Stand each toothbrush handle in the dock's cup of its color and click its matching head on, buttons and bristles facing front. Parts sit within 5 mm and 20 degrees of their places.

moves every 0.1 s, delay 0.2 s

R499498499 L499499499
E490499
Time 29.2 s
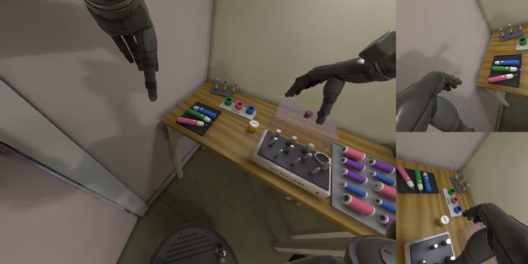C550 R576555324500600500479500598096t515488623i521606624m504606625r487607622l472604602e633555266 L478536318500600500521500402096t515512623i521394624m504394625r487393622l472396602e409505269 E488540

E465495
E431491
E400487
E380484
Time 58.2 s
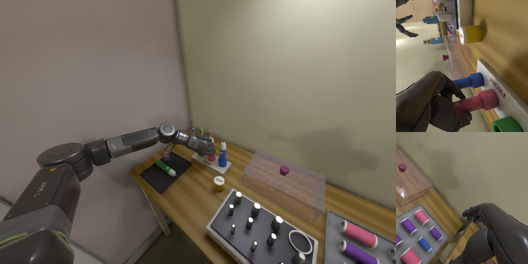C534 R617561258500600500541500591096t515488623i521606624m504606625r487607622l472604602e628561179 L509605371561557555431503572015t514474624i515434626m506455563r490457556l478458551e405564316 E524525

L480476482501505508500m500502507r500502506l501502505
L473472480501507512500m500501508r500502504l500502504
L473479484501509515500m500501508r500503504l501501506
L475488490501510517500m500500505r500501505
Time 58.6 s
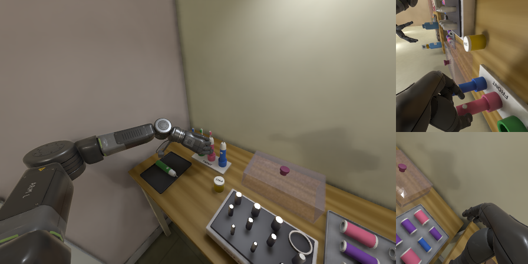C534 R617560258500600500541500591096t515488623i521606624m504606625r487607622l472604602e629561178 L503598365558562553436495576017t515476624i515430625m506456568r490459560l478460554e400558313 E524525

L478493495500510518500t501502500i500498500l501500504
L480496497500510518500t501503500m500500502l500500502
L480497498501510518500t500503500i500498500r500500502
L480497497501510517500r500500501
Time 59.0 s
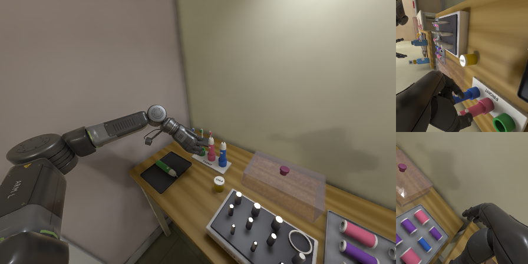C534 R617561258500600500541500591096t515488623i521606624m504606625r487607622l472604602e629561179 L494595362550573547448482584019t515477624i515429625m506457573r490460565l479461559e400554313 E524525

L481497497501510517500
L481498498501510517500e512486506
L481498498501510518500
L481498497501510518500
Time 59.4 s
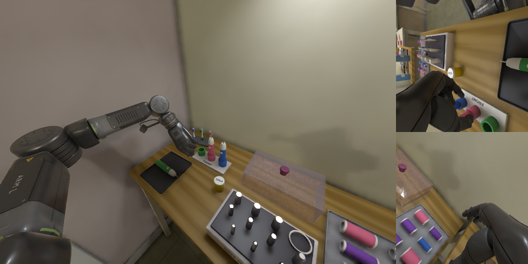C534 R617561258500600500541500591096t515488623i521606624m504606625r487607622l472604602e629561179 L485594361537583542467470589022t515479624i515428625m506457574r490460566l478461559e404549315 E524525

L481498497501510517500
L481499497501510517500
L481498497501510517500
L481498497501510518500
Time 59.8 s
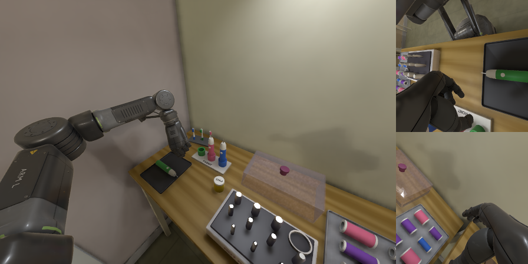C534 R617560258500600500541500591096t515488623i521606624m504606625r487607622l472604602e629561179 L475594360519590538492463592022t515479624i515428625m506457574r490460566l478461559e409544317 E524525

L481499497501510517500
L482500497501510517500e508492502
L482502497501510517500e508493502
L483503496501510517500e509494503
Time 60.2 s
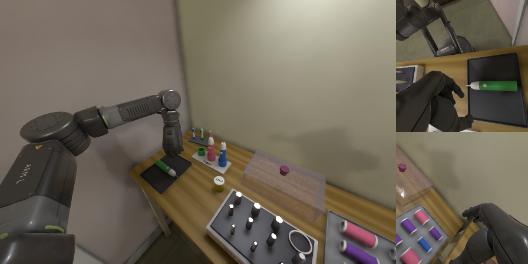C534 R617561258500600500541500591096t515488623i521606624m504606625r487607622l472604602e628561179 L468594359504592538512462592022t515479624i515428625m506457574r490460566l478461559e412542318 E524525

L484506496501510517500e509495503
L486508497501510517500e510493503
L487511497501510517500e513492504
L488515497501509517500e513495504
